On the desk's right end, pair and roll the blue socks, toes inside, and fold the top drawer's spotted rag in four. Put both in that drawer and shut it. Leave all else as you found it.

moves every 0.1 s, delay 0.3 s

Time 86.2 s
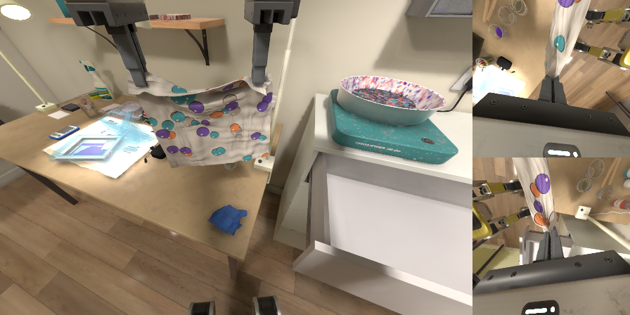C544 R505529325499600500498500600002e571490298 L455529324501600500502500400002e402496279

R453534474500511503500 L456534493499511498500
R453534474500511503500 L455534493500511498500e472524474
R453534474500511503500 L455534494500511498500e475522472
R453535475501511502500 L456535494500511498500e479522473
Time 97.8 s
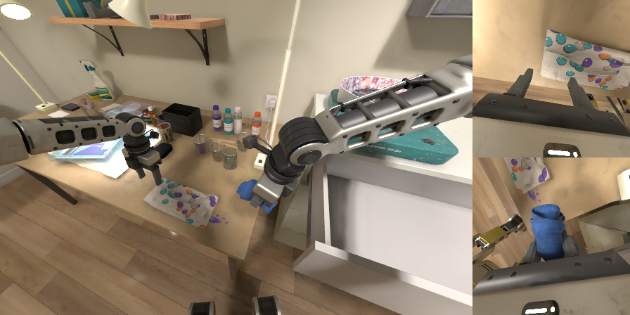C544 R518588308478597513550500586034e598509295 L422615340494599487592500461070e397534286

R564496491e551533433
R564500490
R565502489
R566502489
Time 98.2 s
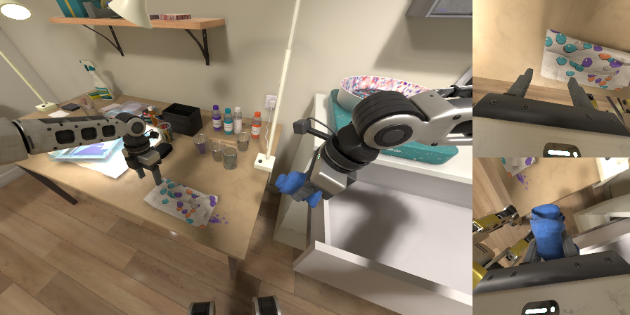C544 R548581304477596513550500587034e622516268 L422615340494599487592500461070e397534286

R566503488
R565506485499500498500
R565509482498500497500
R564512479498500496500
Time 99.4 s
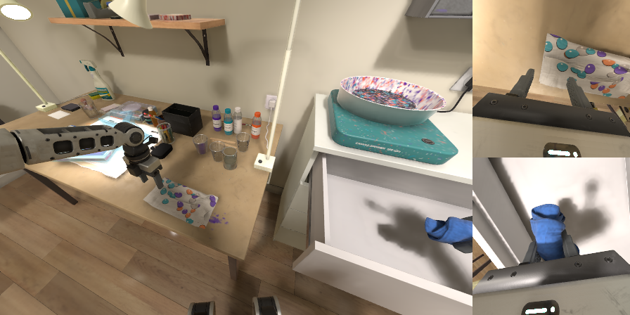C544 R626594280487599508550500587034e621551206 L421625340499600497593500462065e395539283

R548527479498500496500e500499500 L501515501501500500488
R538531484499500497500e501501503 L502508500
R527534490499500497500e502503505 L503505498500500500477
R517534495e502505506 L504505497
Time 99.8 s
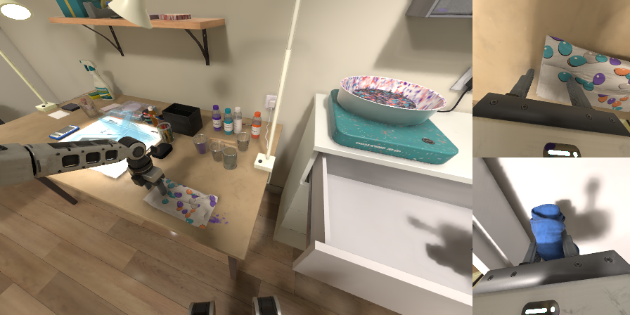C544 R650603270491600505549500587034e620550204 L421633341500600500593500463065e395543283

R511531496e501506506 L504505497499500501490
R508526498e501505506 L505504496
R505521499499501499534e501505505 L504504496500500501490
R502510499e500503502 L504504496
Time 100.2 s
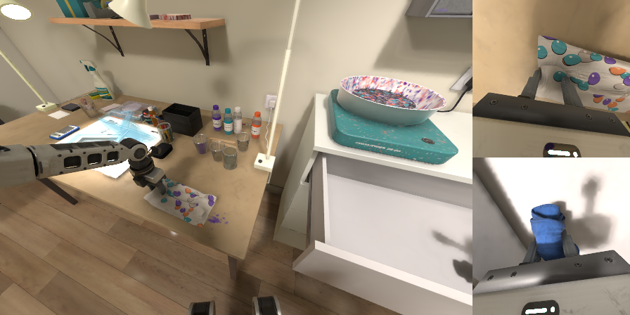C544 R658619267493600504549500587034e620552206 L423634340500600500593500463032e396543284

R501499500500500500540 L504504497499500500490
R500489501500500500527 L505504497
R499482502 L505504497500500500494
R498471503 L505504496500500500494
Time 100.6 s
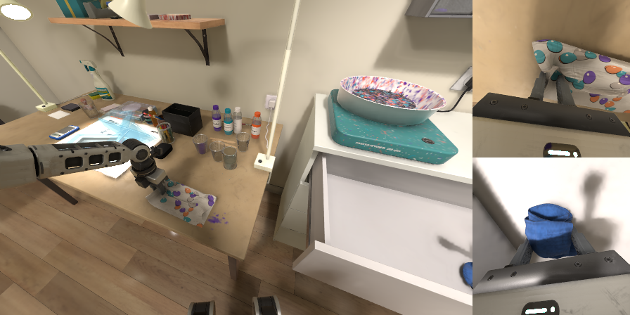C544 R660622266494600503550500587095e621553208 L425633340500600500593500463012e396543284

R498460505 L504504496
R498455506e502492499 L503504497
R497456505e502494501
R498464504500500500500
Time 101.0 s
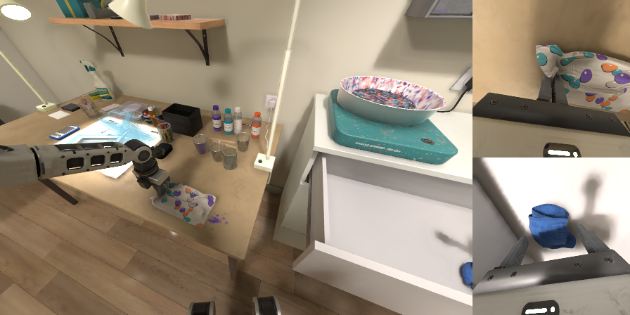C544 R659608268494600503550500587095e621549207 L427633339500600501593500463005e396543284

R499476503
R499489502
hold
hold
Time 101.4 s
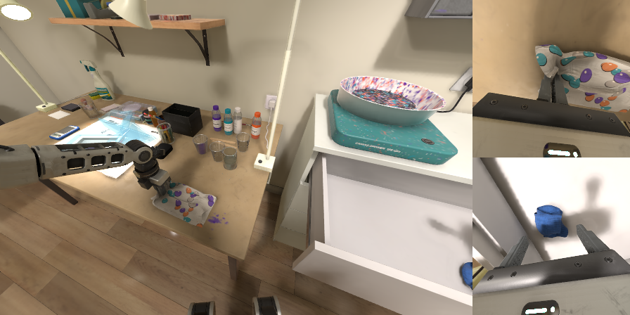C544 R658595269494600503550500587095e622547207 L427634339500600501593500463005e396543284

R500500500
L501503498
L504496497
L507486496
L513471496500500501500
L519463493501500503500
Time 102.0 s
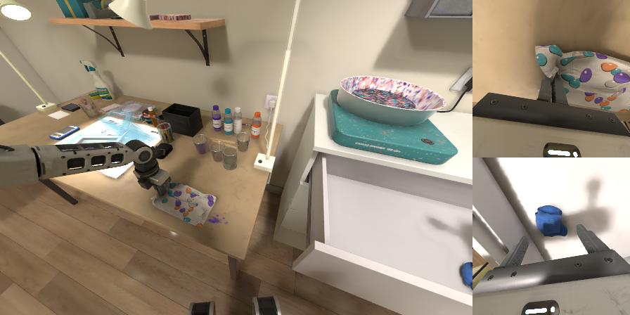C544 R658594269494600503550500587095e623547207 L428633338500600500593500463005e396542284

L528466489503500507500e504478506
R500500500 L535474485504500511500e514479514
L540486484506500516500
R499499501500500500497 L540498484508500520500
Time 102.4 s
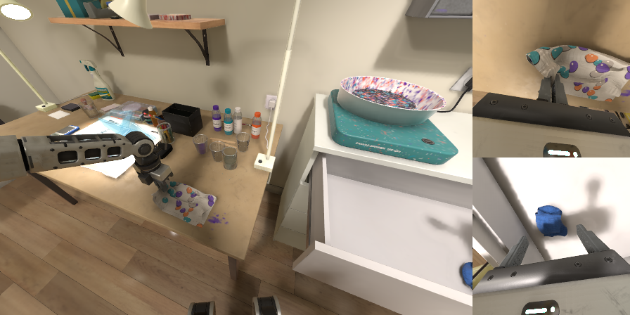C544 R658594269494600503550500587095e623547207 L434621336497600502593504463005e395535284

R492497503500501500500 L537509485509500521500
R483494506499504499496 L532516487508500521500
R471489511499507498500 L525520490507499519500
R461485515499509498495e500490497 L519522492507499517500
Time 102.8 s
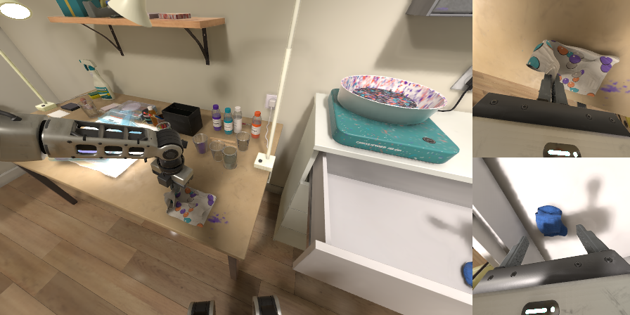C544 R657593270494600503550500586092e622546207 L452615329471595512588531464004e412531296

R452483517498511498500e503483500 L514519494506500514500
R446482519498512498496e506481506 L511514495505500510519
R443485520498512499500e508488513 L506506497502500505500
R441489520499512500500e509494521 L502497499500500502530
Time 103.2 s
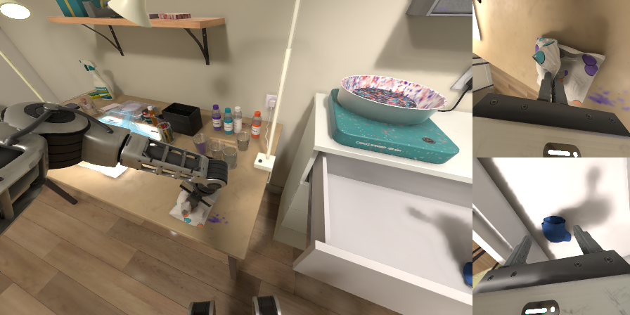C544 R640587276498600502562500579083e623543206 L463626324444580522574560470004e435541302

R440494520499512500500e511495525 L502492500500500500500
R440498520500511500497e511493534 L503490499500500499504
R440500520500511501500e511491540 L508484496
R440501520500511501500e510488548 L514477494499500497500
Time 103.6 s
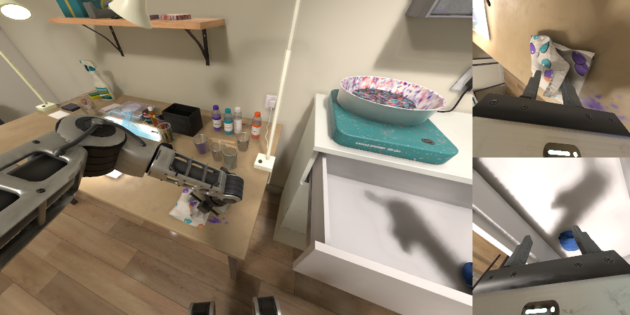C544 R615582284501600500575499566079e627539214 L465626324440576524571564472050e439542303

R440502519500511501500 L514470495495500488500
R439502519500511501497 L506465497490501478507
R438501519500511501500 L491465502486506474500
R438501520500511501500 L476468507486512475513
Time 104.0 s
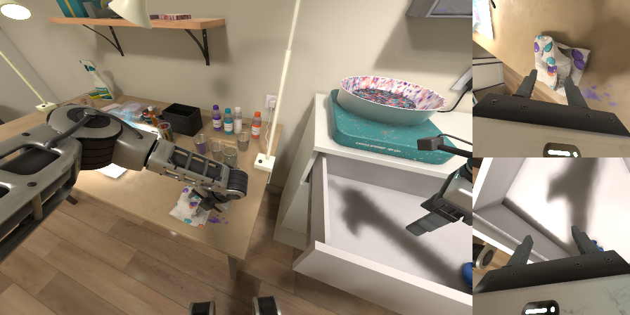C544 R588582293501600500585499553076e630534235 L469616321447582521576557470054e436536303

R439502520500512501500 L460477513488519481500
R439502520500512501500e468484571 L447486517491525489512
R440502520501511501500e461485565 L441491518493528493500
R441503519501511500496e456490559 L441491517494528494510
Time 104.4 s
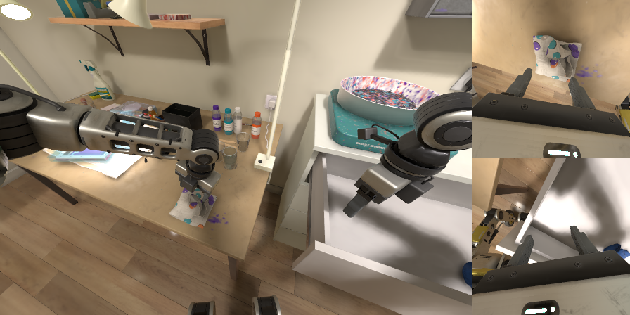C544 R562583300501600500593500537073e625527266 L460602324482598509583521448074e406527293

R441507518500512500500e452496553 L445492515494526494500
R443510517500512501500e451499544 L452493514494523495504
R446514515500512501500e451502536 L464495511496518496500
R448518513501512501500 L476496507498512498500
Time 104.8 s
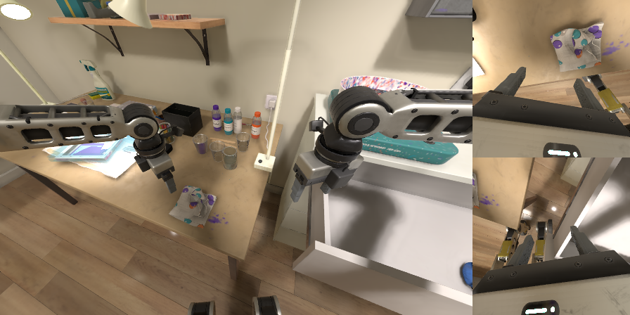C544 R539584307501600500597499523069e605522293 L437599331494600505560508420096e389526278

R450520511501512501500 L488498503499506499500
R452522510500512501500
R454523510500512500497 L500500500
R454523511501512500500
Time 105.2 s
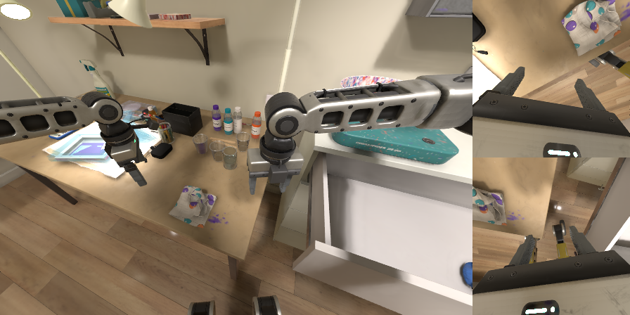C544 R515591313500600500600500505069e583525306 L423596335500600500540500408100e386527274

R454523510501512500500e454515507
R454523510501512501500e452513504
R455523510501512501500 Le501498501
R459521510501511500500
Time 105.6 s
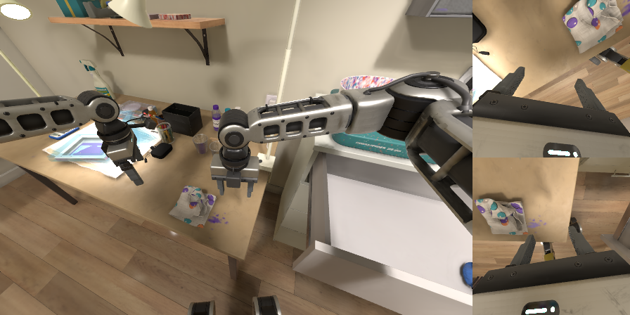C544 R492603317501600499599499484066e562533312 L423597335500600500540500408100e386527274

R468515508501509500500
R478511506501506501500
R489505504
hold
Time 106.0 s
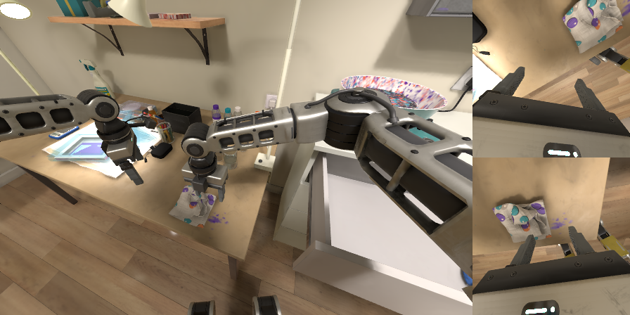C544 R476610319501600499595499470066e544538310 L423596335500600500540500408100e386526274

R500501501500500500500
hold
R500500500
R501499499 L501501500500499500491
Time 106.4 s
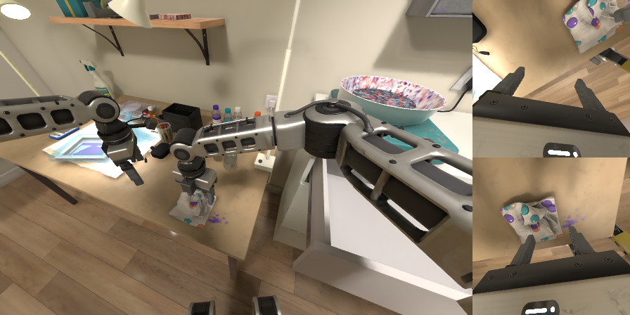C544 R472612321500600500594500466066e541539310 L423596335500600500540500408100e386526274

R507499498500500501500 L506505499499493500500
R514499496501500502500 L512510497498486499477
R523497492501500503500 L520517495498477497500
R531496489502500505503 L527522493498469496478
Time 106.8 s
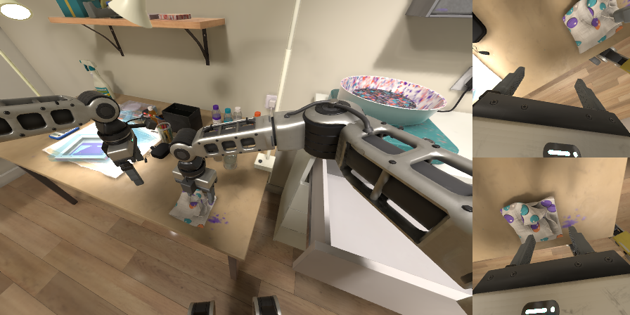C544 R472612320500600500594500466066e543539310 L423597335500600500541500409091e387526275

R539495486502500506500 L531525493498465496500
R543495484502500506500 L533526493497463495478
R540496485502500506500 L533527493497462495500e509511509
R534496487501500505500 L531527493497462496486e510511510
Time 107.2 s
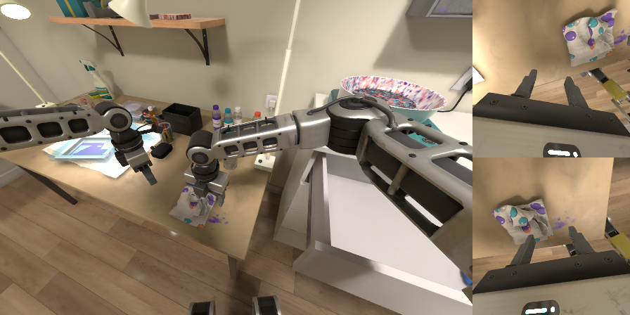C544 R486611315492600503594508466069e560537311 L435606332506600498577494437049e389531278

R526497490501500503500 L528529494497467496500e510513509
R517499493501500502500 L522530496498474496500
R508499497 L512528498499485498500
L504527499500494499504
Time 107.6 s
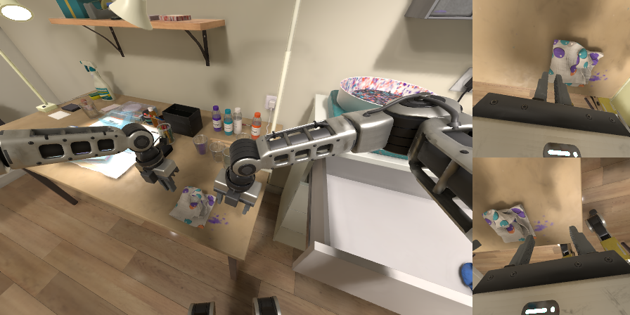C544 R501609310485599506593516466069e580535308 L448618329514599499598486486013e394536283

R500500500 L502522500500499500500
L502517500500500501515
L505510500501500503500
L507503500501500504516
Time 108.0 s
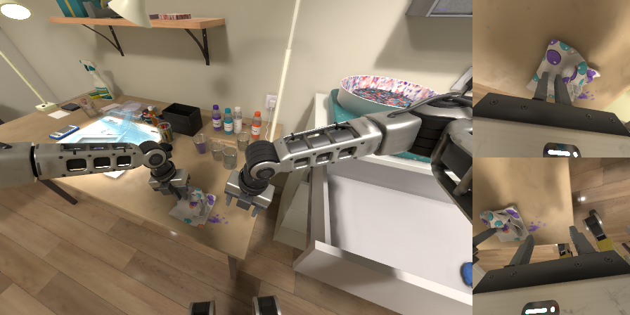C544 R504609309484598506593517467069e583535307 L452630329516599500599484501017e397543285

L509503499500500504500
L508503499499500505516
L509503499499501504500
L508503499500500504517
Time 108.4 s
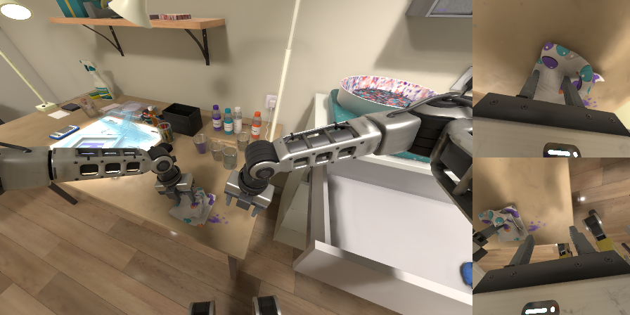C544 R504609309484598506593517467069e582535307 L455632329510599501599490501048e400543288

L510502499500500502500
L510502499500500501517
L510502499
L509502499500500500512e508499505
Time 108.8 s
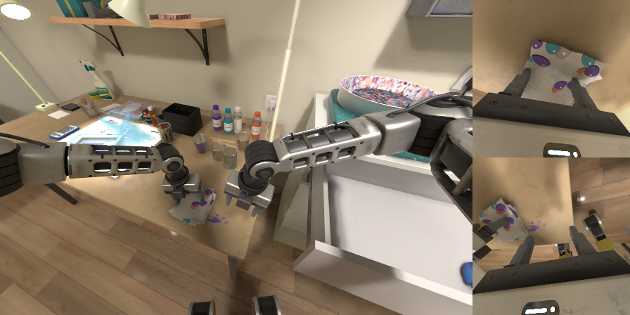C544 R504609309484598506593517467069e582535307 L458632329504600500600496501081e405543291

L510498499499501500500
L507493500
L504480500
L501468500
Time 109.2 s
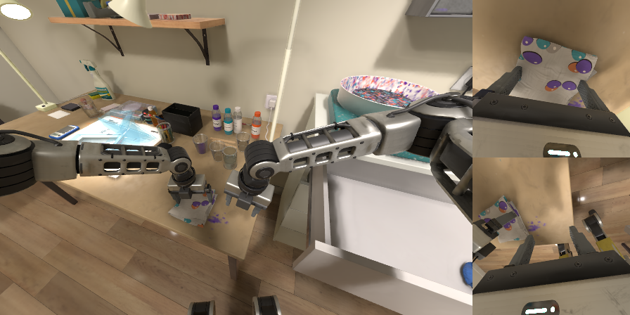C544 R504609309484598506593517467069e582535307 L462632329503600500600497501110e409543293

L500469500
L500477500
L500487500
hold
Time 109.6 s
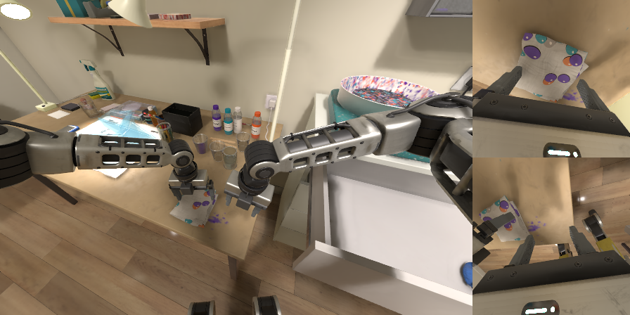C544 R504609309484598506593517467069e582535307 L464621329503600500600497500110e407538293

hold
hold
L493497501500502500500
R499500501 L484493503500505501500
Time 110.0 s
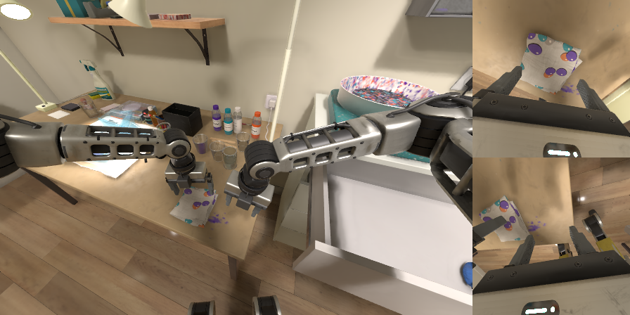C544 R504609309484598506593517467069e582536307 L464618329503600500600497500110e406536292

R493502503500500499500 L472488505500508501500e483489489
R485505506499499498500 L462484506500511500500e477485484
R474509510498499496500 L453481507501514500500
R466512513498498495500 L448478508500516501500
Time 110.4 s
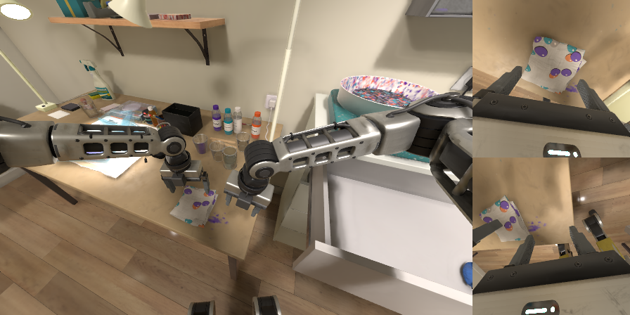C544 R501610310485599506593516467069e581536307 L455614330502600500600498491110e402534290

R461513516498498494500e448505508 L446477509500516501500
R459513517498498494500 L447477509500516501500
R460514516499498494500 L451479508500515501500
R463517515499498495500 L458482507500513501500e489493486
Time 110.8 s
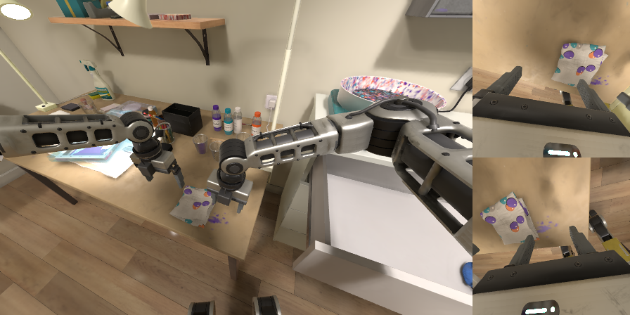C544 R489614315492600502595509469069e562538311 L435605333502600500596498470110e390529280

R474521511499499497500 L469487505500509501500e494493492
R487525506 L479492503500506501500
R496526503500500499500 L490496501500503501500
R499524501
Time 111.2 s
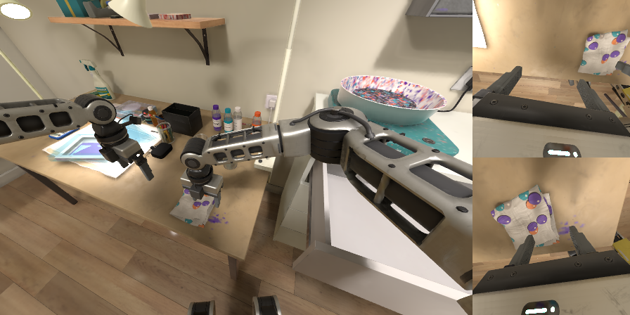C544 R473622321500600500596500471069e541544309 L416597336501600500588499453110e385526273

R500520501
R500516501501500501488
R498510501
R497505500500500500490 L500500501
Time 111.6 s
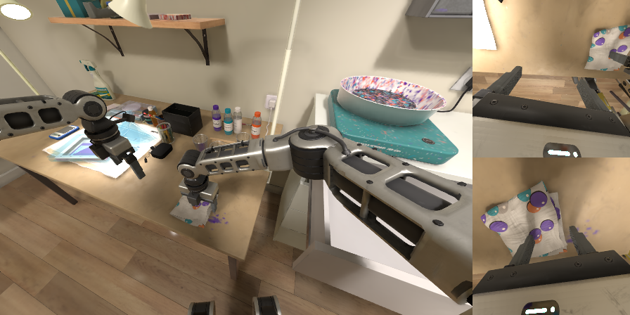C544 R472632322501600499596499471069e537551306 L414596336500600500587500451110e385526272

R495505501
R496505501499500499490
R496505501500500499490
R496505501500500499490
